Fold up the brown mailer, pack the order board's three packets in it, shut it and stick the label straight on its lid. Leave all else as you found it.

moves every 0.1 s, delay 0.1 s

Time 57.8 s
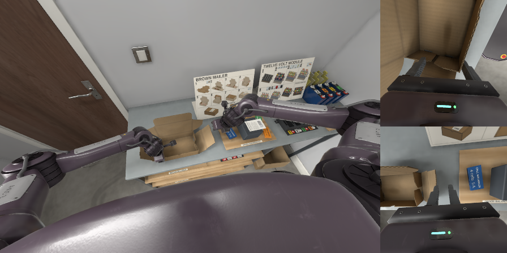C558 R534655345485594532597507525023e608563292 L453679316493597524527525407089e393586268 E488558

R504500502
R505500502
R504503501500501500500
R501516500500500501500
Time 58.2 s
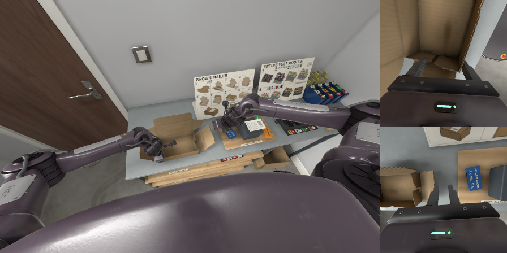C558 R536655346485594532597506525023e609563292 L453679316493597524527525407089e393586268 E488558

R497530499500499502500
R494531499499499503500
R491523498499499504500e493507506
R482508495500499503500e492505508
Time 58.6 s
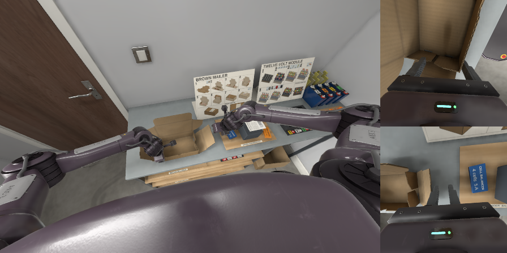C558 R535665346483594531596509526023e607567292 L453679316493597524527525407089e393586268 E488558

R475496494500499502508
R473489493499499502500
R474488493500499502525
R474490493500500499500
